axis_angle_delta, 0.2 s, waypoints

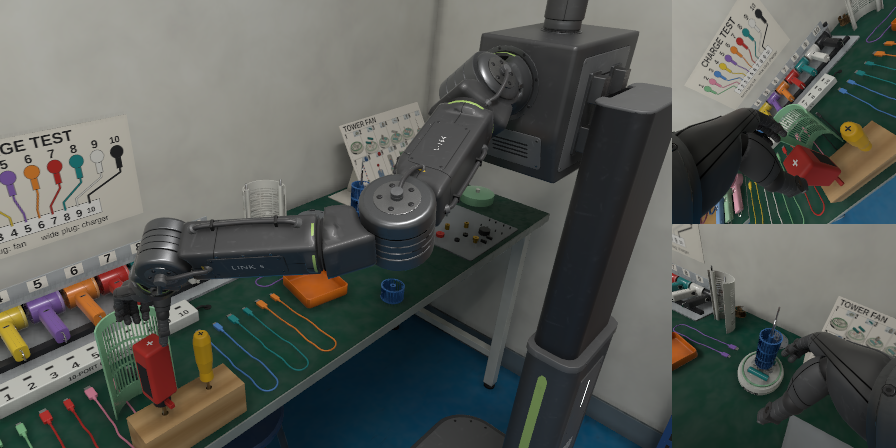R 428 -111 1025, -1 39 -92, 100 2 0, 74, tips 12 -4 104, 20 83 105, 5 82 105, -8 33 55, -18 33 50. L 280 707 1053, -1 9 -100, -100 4 1, 61, tips 13 -3 104, 18 -76 105, 4 -76 106, -10 -76 102, -23 -75 92. Base. Camera -360 953 1582, 62 -62 -48, -70 -72 2

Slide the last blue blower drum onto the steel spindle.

right position: -7.0 -0.7 0.7; rotation: 0.11 0.18 0.98 2.5; gripper: 7.4; thumb: 0.0 0.0 0.0; index: 0.0 -0.1 0.0; middle: 0.0 0.0 0.0; ring: 0.0 0.0 -0.1; little: 0.0 0.0 0.0
left position: 0.0 0.0 0.0; rotation: 0.98 -0.16 0.13 0.6; gripper: 6.1; thumb: 0.1 0.0 0.0; index: 0.0 -0.1 0.0; middle: 0.0 -0.1 0.0; ring: 0.0 0.0 0.0; little: 0.0 -0.2 -0.1
base: 0.0 -0.1 -0.1
